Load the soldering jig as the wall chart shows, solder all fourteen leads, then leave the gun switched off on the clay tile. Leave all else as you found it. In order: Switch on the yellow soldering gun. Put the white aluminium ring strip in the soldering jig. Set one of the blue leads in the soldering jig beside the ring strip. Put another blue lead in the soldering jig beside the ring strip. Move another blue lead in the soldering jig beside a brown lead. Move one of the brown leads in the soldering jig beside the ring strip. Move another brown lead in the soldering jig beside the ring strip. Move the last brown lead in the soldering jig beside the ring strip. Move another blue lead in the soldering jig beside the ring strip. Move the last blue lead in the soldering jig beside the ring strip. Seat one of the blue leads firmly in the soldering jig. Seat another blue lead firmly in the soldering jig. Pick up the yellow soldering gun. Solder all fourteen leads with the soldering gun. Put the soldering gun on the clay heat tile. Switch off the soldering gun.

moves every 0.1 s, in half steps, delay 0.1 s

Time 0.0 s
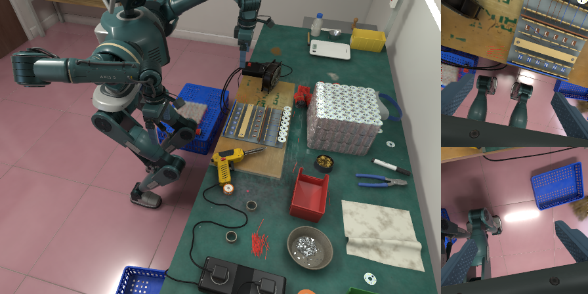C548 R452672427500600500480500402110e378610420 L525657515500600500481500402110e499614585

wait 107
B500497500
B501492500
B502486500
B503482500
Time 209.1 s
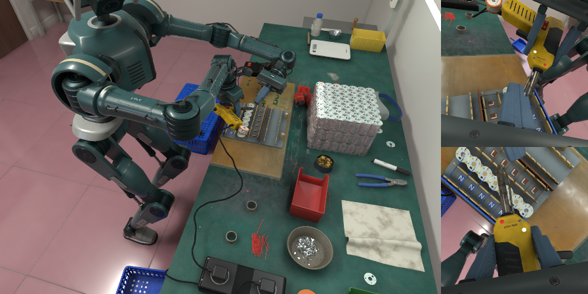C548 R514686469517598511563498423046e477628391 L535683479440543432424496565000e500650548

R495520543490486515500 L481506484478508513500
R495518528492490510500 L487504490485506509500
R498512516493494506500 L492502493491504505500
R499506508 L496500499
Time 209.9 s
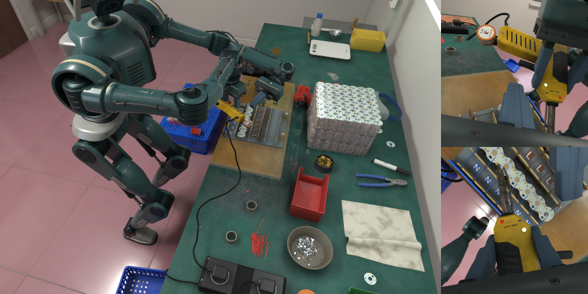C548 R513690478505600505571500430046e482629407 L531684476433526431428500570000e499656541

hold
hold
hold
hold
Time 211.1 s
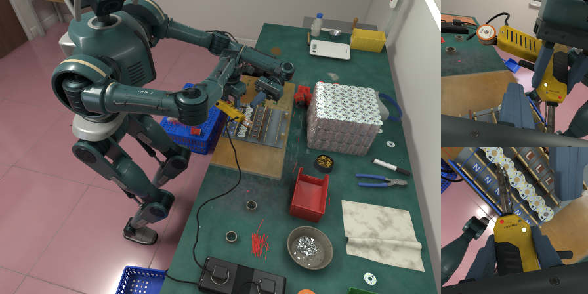C548 R513690478505600505571500429046e482629406 L531684476433527431428500570000e500656541

hold
R499496502496500499500 L490502494e499498508
R499496504494500498500 L477506487499502502500e494504515
L460510475
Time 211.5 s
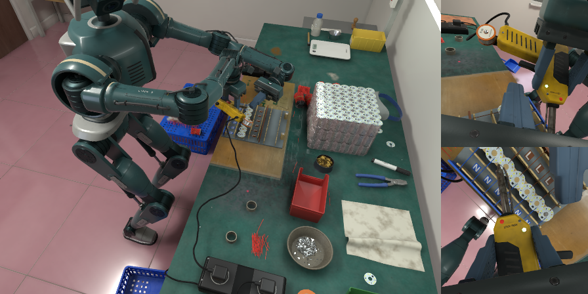C548 R513690478505600504571499429046e482629407 L530684475433527431428500570000e499656542

L448512468
L453508472
R501498503 L469506485
R508504518 L493508508
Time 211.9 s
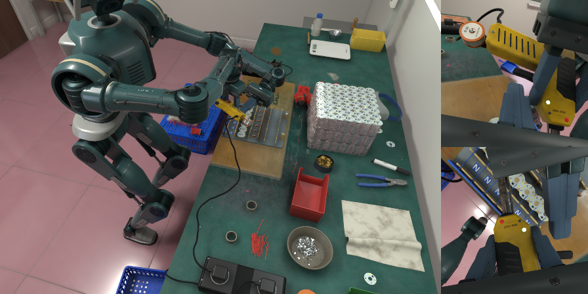C548 R513690479506600503571499429046e482629408 L521687469432526431429500570000e497660548

R516510535 L508510527499502502500
R521512543 L511506532
R523514544 L507500526
R521516543 L510506530
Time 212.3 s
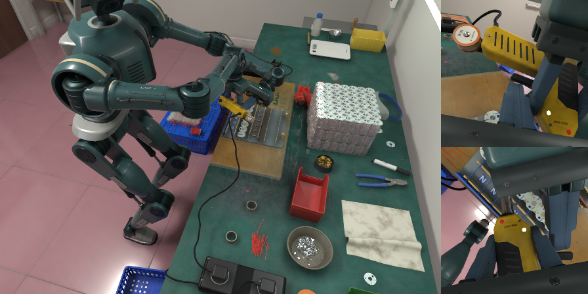C548 R516692486505600503571499429046e483630415 L522688474431525432429499571000e496661549

R520518542498500499500 L516514535
R514512529 L520518530500500500500
L520518521
L510510508
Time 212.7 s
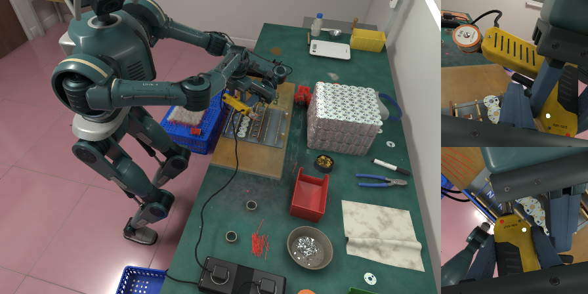C548 R520695492505600502570498429046e483633425 L525691481431526432429499571000e496660549

L503504503
hold
hold
hold
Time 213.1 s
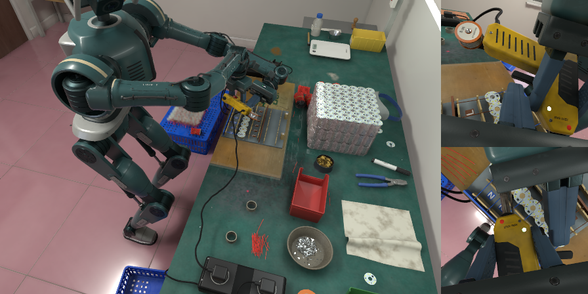C548 R520695493505600503571498429046e483633425 L526692482431525432429499571000e497660547

hold
hold
hold
hold
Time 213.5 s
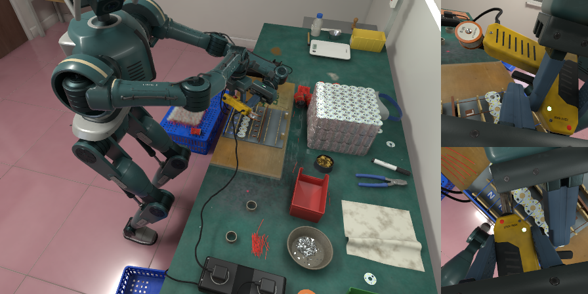C548 R520695492505600503570498429046e483633425 L526692482431526432429499571000e497660547

hold
hold
hold
hold
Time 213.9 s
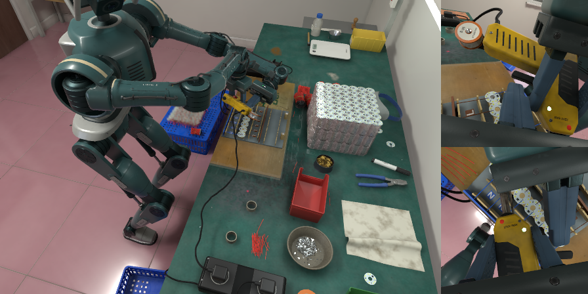C548 R520695492505600503570498429046e483633425 L526692482431526432429499571000e497660547

hold
hold
hold
hold
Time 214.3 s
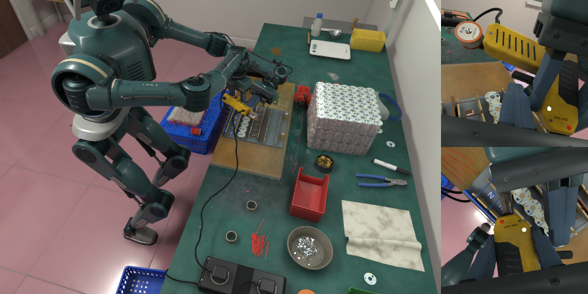C548 R520695492505600503570498429046e483633425 L526692482431526432429499571000e497660547

hold
hold
hold
hold
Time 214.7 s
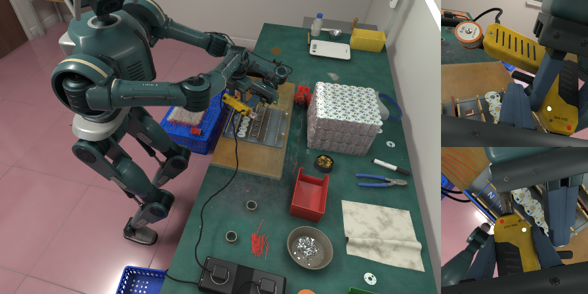C548 R520695492505600503570498429046e483633425 L526692482431526432429499571000e497660547

hold
hold
hold
hold
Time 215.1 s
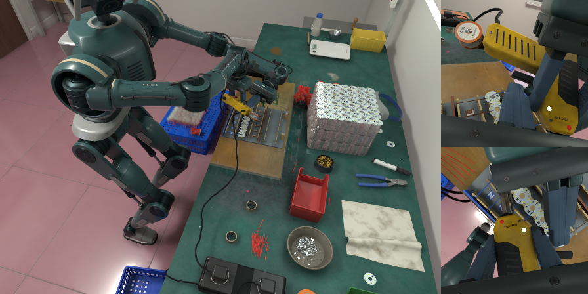C548 R520695492505600503570498429046e483633425 L526692482431526432429499571000e497660547

hold
hold
hold
R501504498 L502506501
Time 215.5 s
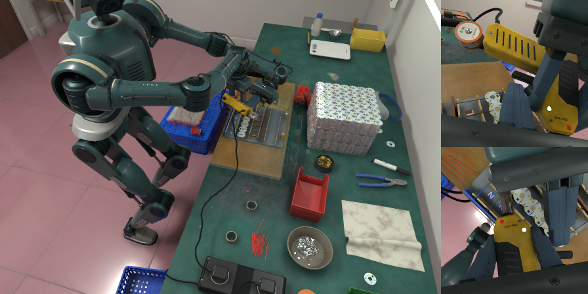C548 R520695492505600503570498429046e483633425 L526692482431526432429499571000e497660547

R503508499 L502510501
R503508499 L503510499499500502500
R500504500 L501506498
R499500497
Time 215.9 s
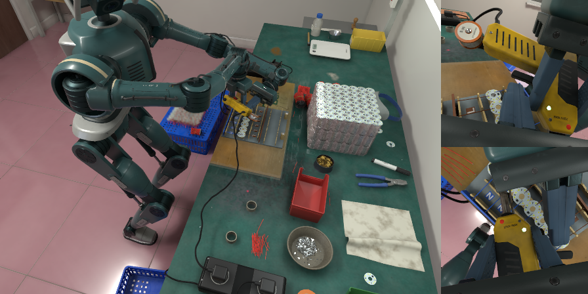C548 R520697492505600503570498429046e483634425 L527694482431525432429499571000e497661545

L498502499
R501498496
R501498498
hold
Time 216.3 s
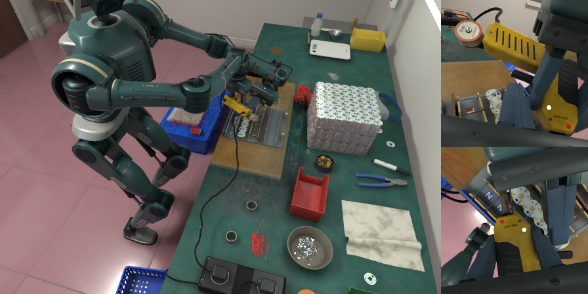C548 R520697492505600503570498429046e483634424 L527694482431525432429499571000e497661545

hold
hold
hold
hold
